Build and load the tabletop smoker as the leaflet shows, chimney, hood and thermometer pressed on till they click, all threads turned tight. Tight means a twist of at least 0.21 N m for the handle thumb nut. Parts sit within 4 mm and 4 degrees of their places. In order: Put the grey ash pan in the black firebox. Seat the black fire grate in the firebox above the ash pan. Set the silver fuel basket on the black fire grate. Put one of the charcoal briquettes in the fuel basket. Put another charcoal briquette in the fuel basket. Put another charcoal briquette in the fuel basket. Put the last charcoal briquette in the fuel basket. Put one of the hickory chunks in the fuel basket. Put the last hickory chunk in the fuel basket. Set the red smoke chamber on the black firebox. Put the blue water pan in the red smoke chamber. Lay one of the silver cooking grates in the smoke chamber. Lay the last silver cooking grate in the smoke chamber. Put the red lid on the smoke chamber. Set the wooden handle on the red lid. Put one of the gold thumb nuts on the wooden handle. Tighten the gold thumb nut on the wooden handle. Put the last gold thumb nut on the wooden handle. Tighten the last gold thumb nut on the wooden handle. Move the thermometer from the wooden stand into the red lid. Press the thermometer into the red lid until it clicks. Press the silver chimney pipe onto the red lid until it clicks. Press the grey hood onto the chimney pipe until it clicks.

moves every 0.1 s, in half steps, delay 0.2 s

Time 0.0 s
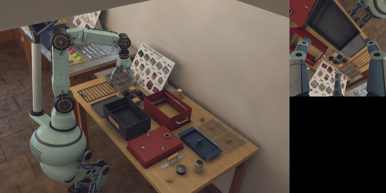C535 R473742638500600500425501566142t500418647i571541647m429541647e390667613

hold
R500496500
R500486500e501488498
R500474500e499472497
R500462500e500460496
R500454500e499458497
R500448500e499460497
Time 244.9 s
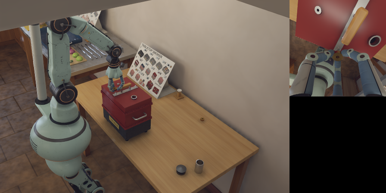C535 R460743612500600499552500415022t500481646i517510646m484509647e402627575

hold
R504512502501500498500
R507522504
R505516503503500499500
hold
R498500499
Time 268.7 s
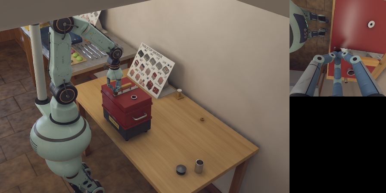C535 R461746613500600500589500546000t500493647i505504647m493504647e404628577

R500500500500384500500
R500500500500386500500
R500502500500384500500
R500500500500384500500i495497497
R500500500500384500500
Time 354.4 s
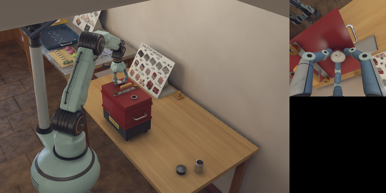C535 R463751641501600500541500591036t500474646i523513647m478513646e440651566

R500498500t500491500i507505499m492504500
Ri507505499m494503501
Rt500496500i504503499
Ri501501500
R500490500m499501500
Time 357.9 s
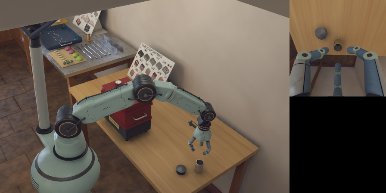C535 R581790530500600500599500512054t500465647i531518647m470518647e504688521

R502526501
hold
hold
hold
R500502500t500494500i505503500m494503500
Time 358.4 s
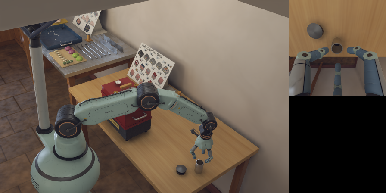C535 R583797529500600501599500511054t500465647i531518647m470518647e506693521

R500504500t500492500i506503500m493504500
Ri506503500
hold
hold
hold
R498520499t500505500i496498500m504497500
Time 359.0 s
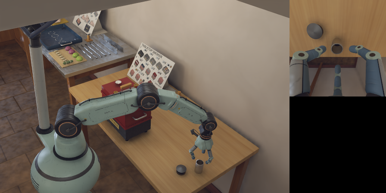C535 R583797529500600501599500511069t500457646i537521647m463521646e506693521

R497540501497500501500
R498550499t500505500i496498500m504498500
R500550500t500505500i496497500m504498500
R500540500t500505500i496497500m504498500
R500528500t500505500i496497500m504498500
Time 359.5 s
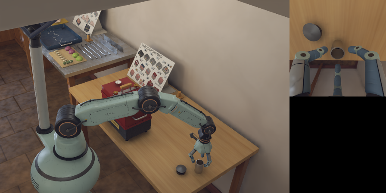C535 R582808529500600499599500511057t500464647i532518647m468518647e508700521

R500512500t500505500i496498500m504498500
Rt500505500i496498500m504498500
Rt500505500i496498500m504498500
R500500500t500505500i496498500m504498500
Rt500499500i496498500m504497500
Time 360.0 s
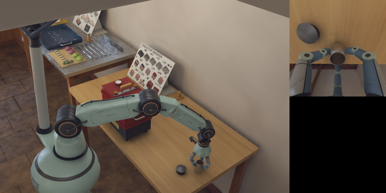C535 R582810529500600499599500511045t500471647i527515647m473516646e508702522

Rt500501500i499500500m500499500
Rt500511496i488493495m512493495
Rt500521492i476487488m524487488
Rt500526487i469482481m532482481
hold
hold
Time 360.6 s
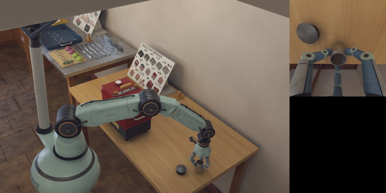C535 R582810529500600499599500511038t500474646i524514646m476515646e508702522

R500482500m530481481
R499458502
R492428507500498500500
R480406516500494500500
R458402532500486500500
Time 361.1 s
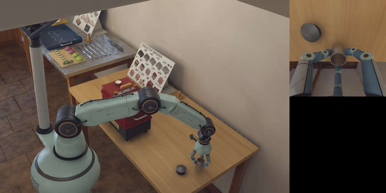C535 R582802529500600499599500511038t500475646i524514646m476515646e507695522

R441412548500480500500
R427422561499476502500
R419434566501474503500
R416438568501474503500
R413438569499472502500t500523489i470484482
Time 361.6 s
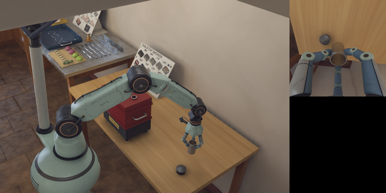C535 R563778544501600500595499532038t500475646i524514646m476515646e493669528

R416440568499472502500
R414438572501472503500
R415438570501474503500
R418440569501474503500
R418440569501472503500
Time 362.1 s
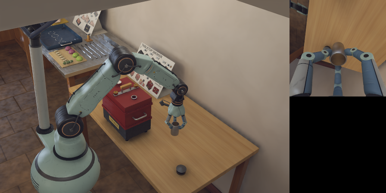C535 R542763561501600500585499552038t500475646i523514646m476515646e474651534

R415438570499472502500
R415438570499472502500
R416440568501474503500
R418440569501474503500
R415438570501472503500
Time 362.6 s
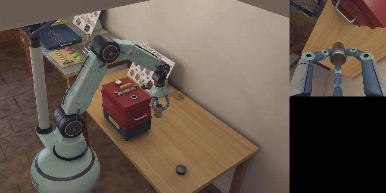C535 R519746579501600499569500572038t500475646i523514646m476515646e456640536

R418440569501472503500
R418442569499472502500
R418448569500474500500
R420462568502474501500
R443500547501482503500
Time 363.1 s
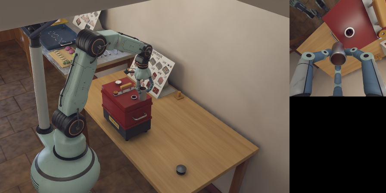C535 R496730597501600499549500587038t500475646i523514646m476515646e443635536

R474536523501492503500
R494534508
R499514502
hold
hold
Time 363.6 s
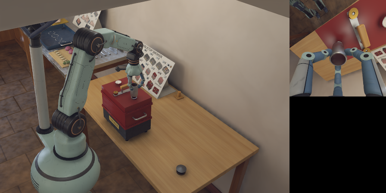C535 R488734604500600500541500591038t500475646i523514646m476515646e442636539

hold
hold
hold
R499510502500500496500
R497520505499500493500
hold
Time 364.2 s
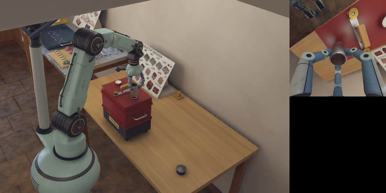C535 R488735604501600500541499591038t500475646i523514646m476515646e442636539

R499504502
R501500498
hold
R500500500
hold
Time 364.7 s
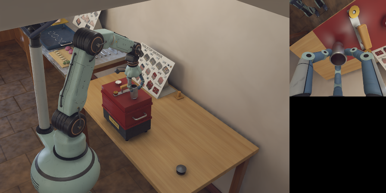C535 R488737604503600500541499591038t500475646i523514646m476515646e442636540

R500502500
R501506498
R501510498
R500510500
R500510500
R500510500
R500510500
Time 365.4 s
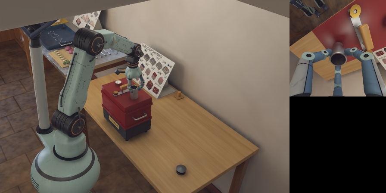C535 R488739604503600500541499591038t500475646i523514646m476515646e443637541

R500510500
R500510500
R500512500
R500514500
hold
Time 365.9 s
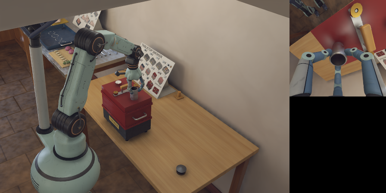C535 R488741604503600500541499591038t500475646i523514645m476515646e443637541

hold
R500514500
R499516502i471484484
hold
R500514500t500524488i472482483m530482482
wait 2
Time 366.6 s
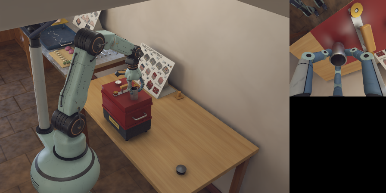C535 R488741604503600500541499591037t500475645i523514645m475515646e443637542

R500506500
R500498500
R500496500
R500494500
hold
R500494500
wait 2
Rt500513495i484491493m517490493
R500492500t500501500i499500500m501500500
Rt500498500i502501500m498501500
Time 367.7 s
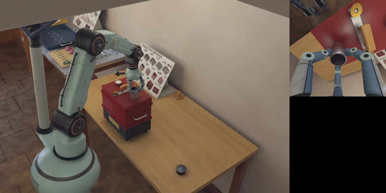C535 R488741604503600500541499591038t500475646i523514646m475515646e443637541

Rt500496500i503502500m497502500
Rt500491500i507504500m493504500
Rt500490500i508504500m493504500
Rt500493500i506502500m495502500
hold
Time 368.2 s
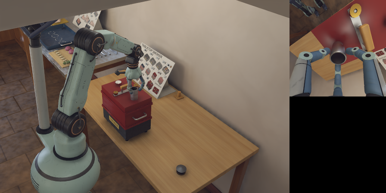C535 R488740605503600500541499591055t500465646i530518646m469519647e443637541

R498502499
hold
hold
hold
R501480498t500490500i509505500m492505500
R502456496
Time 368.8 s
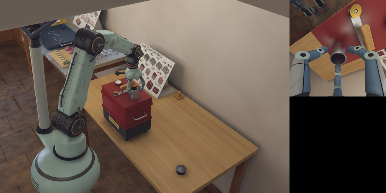C535 R488740604503600500541499591060t500462646i533519646m467519647e443637541

R512430486500504500500m493504500
R525424470500512500500
R550466445502522501500
R568526423502530501500
R578560414499532502500
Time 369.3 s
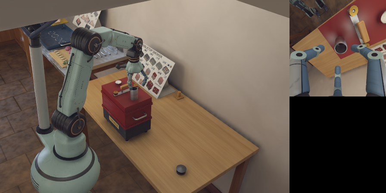C535 R492725600503600500547498588079t500453646i541523646m459524647e441634534

R575568415499532502500
R573572414500534500500
R573570414499532497500
R572572416498532499500
R574572417500532500500
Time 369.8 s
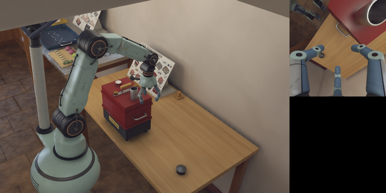C535 R512742577501600500571499570079t500452646i541523646m459524647e451637532

R575572415500532500500
R575572415499532497500
R572572416499532497500
R572572416498532499500
R574572417500532500500
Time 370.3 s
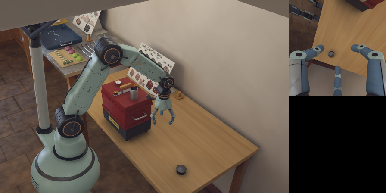C535 R533761554501600500589499546079t500452646i541523646m459524647e469646530

R573576419500532500500
R566586427499528497500
R557598435499524497500
R544610451499520497500
R530614466498514499500
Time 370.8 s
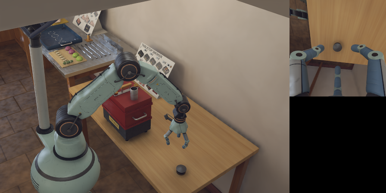C535 R551782533500600500598500520079t500452646i541523646m459524647e490663523

R517598482498508499500
R508574493
R503542499
hold
hold
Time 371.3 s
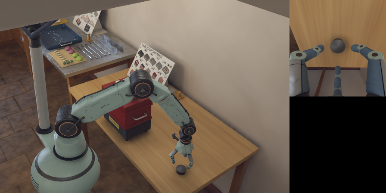C535 R557807526500600500599500511079t500452646i541523646m459524647e500679522

hold
hold
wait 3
R499522502t500505501i496498501m504498500
R499544502
R500556500t500505500i496498500m504498500
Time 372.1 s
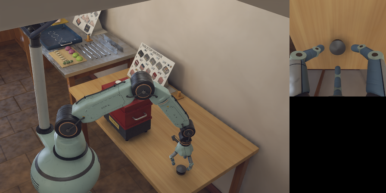C535 R558807527501600500599499511079t500452646i541523646m459524647e501680522

R500556500t500506500i495498500m504497500
R500546500t500506500i495498500m504497500
R500530500t500505500i496498500m505497500
R498514499t500506500i496497500m505498500
Rt500506500i496497500m505498500
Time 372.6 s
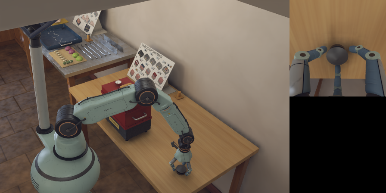C535 R557821527500600499599500511063t500462647i535520647m465520647e505690523

Rt500506500i496497500m505497500
Rt500506500i495497500m505497500
Rt500506500i495498500m505497500
Rt500502499i498499499m502499499
Rt500510496i488493495m512493495
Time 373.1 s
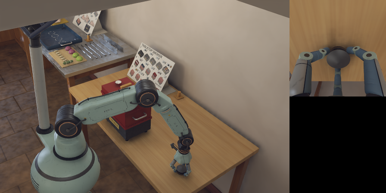C535 R557822527501600500599500511049t500470648i529517647m471517647e505690523

Rt500518493i478487491m522487490
Rt500523490i472484487m528483486
Ri473484487
hold
hold
R500482500
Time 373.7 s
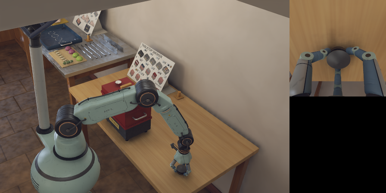C535 R557822527501600500599500511046t500471646i528516646m473516646e505690523

R500458500
R499426502
R498400504
R493386510502496501500
R484382517502492501500
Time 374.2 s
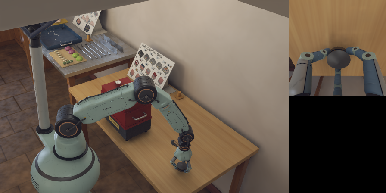C535 R557810527501600500599499511046t500471646i528516646m473516646e500678522

R475380530499488502500
R464388542499484502500
R454400557499480502500
R445410564499476502500
R439420572499472502500
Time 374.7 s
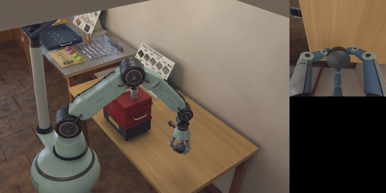C535 R550779534501600500598499521046t500471646i528516646m473516646e484657525

R432428580501470503500
R429434582501468503500
R428436584502468501500
R428436584502468501500
R429438582499468502500
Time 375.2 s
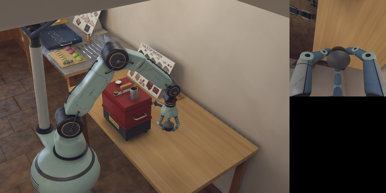C535 R533759554501600500588499547046t500471646i528516646m473516646e465643530

R428436584499466502500
R431438583501468503500
R431438583501468503500
R431438583501468503500
R428436584501468503500
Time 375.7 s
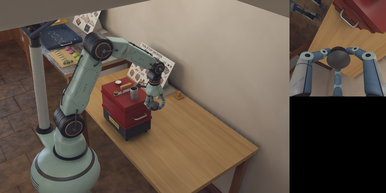C535 R513742576501600499571500571046t500471646i528516646m473516646e449636533

R428438584502468501500
R428446584502468501500
R432460581501470503500
R454500557499478502500
R478536529
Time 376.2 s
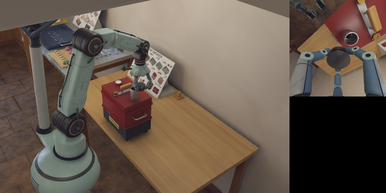C535 R494726598501600500547500588046t500472646i528516646m473516646e441634535

R493536510502496501500
hold
hold
hold
hold
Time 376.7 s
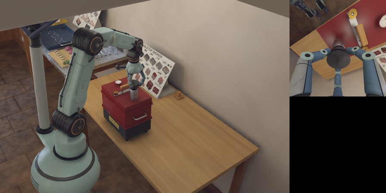C535 R489730604501600500540500592046t500472646i528516646m473516646e441635538

hold
hold
R500512500499500502500
R497520501497500501500
R499516502497500501500
hold
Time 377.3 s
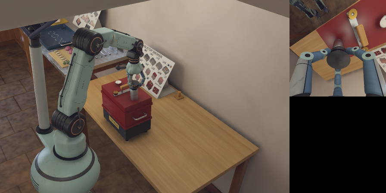C535 R489733604500600499540501592046t500472646i528516646m473516646e442636539

hold
hold
R500502500
R500506500
R498510499
R498510499
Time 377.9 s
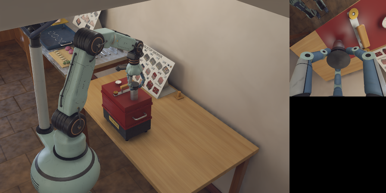C535 R489734604500600499540501592046t500472646i528516646m473516646e443636540

R500510500
R500510500
R500512500
R500512500
R500510500
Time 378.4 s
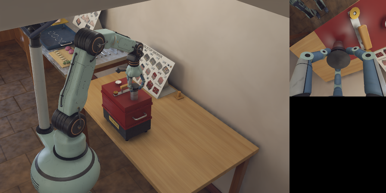C535 R488737604500600499540501592046t500472646i528516646m473516646e443637541

R500512500
R500512500
R500512500t500521491i473486487m526484487
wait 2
R500514500
hold
R500516500
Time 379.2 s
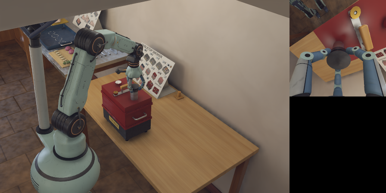C535 R488738604500600499540501592045t500472646i528516646m473516646e443637541

hold
hold
R500506500
R500498500
R500496500
R500494500
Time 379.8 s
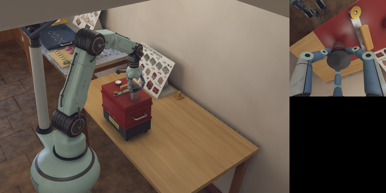C535 R488738604500600499540501592045t500472646i528516646m473516646e443637541

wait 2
R500494500t500516493i480488491m521488491
Rt500506498i493496498m507496498
Rt500499500i501500500m499500500
Rt500497500i502502500m497501500
Rt500496500i504502500m496502500
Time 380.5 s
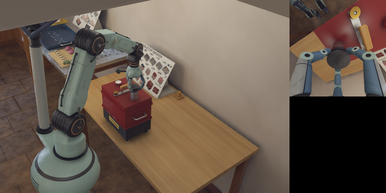C535 R488737604500600498540501592047t500471646i529517646m472517646e443637541

Rt500487500i510505500m490506500
R500500500498500499500i508504500m493504500
Rt500492500i504502500
R498498499t500495500i503502500m496502500
R501486498t500492500i506504500m493504500
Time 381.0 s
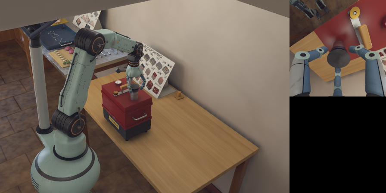C535 R489736604500600498540502592069t500458646i537522646m463521646e443637541

R501470498
R500448500
R499430502i502501500
R500416500
R500412500
